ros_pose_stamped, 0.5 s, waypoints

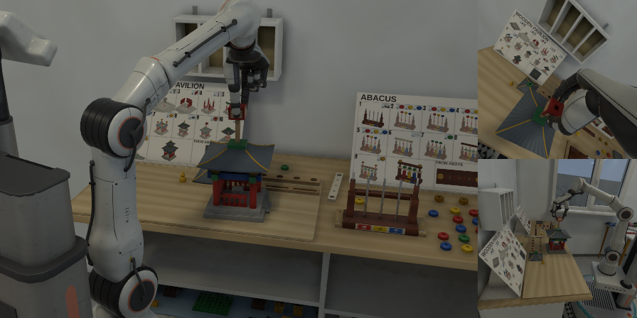R 561 11 315, 0 -1 -100, 93 38 -1, 39, tips 21 35 176, 34 95 178, 9 96 178, -14 61 79, -31 60 72. Base. Camera -636 -694 751, 79 46 -39, 51 -86 1
pose: {position: {x: 0.5613, y: 0.0106, z: 0.3153}, orientation: {x: -0.557, y: -0.830, z: 0.004, w: 0.000}}
gripper: {position: 0.0390}
thumb: {thumb_x: 0.0215, thumb_y: 0.0352, thumb_z: 0.1762}
index: {index_x: 0.0340, index_y: 0.0953, index_z: 0.1781}
middle: {middle_x: 0.0086, middle_y: 0.0956, middle_z: 0.1781}
ring: {ring_x: -0.0143, ring_y: 0.0613, ring_z: 0.0793}
little: {little_x: -0.0313, little_y: 0.0595, little_z: 0.0717}
base: {forward: 0.0000, left: 0.0000, turn_left: 0.000}

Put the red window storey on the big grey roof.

pose: {position: {x: 0.5607, y: 0.0105, z: 0.2933}, orientation: {x: -0.557, y: -0.831, z: 0.004, w: 0.000}}
gripper: {position: 0.0247}
thumb: {thumb_x: 0.0224, thumb_y: 0.0497, thumb_z: 0.1727}
index: {index_x: 0.0323, index_y: 0.0885, index_z: 0.1768}
middle: {middle_x: 0.0089, middle_y: 0.0886, middle_z: 0.1758}
ring: {ring_x: -0.0144, ring_y: 0.0617, ring_z: 0.0791}
little: {little_x: -0.0308, little_y: 0.0595, little_z: 0.0717}
base: {forward: -0.0003, left: 0.0000, turn_left: 0.000}
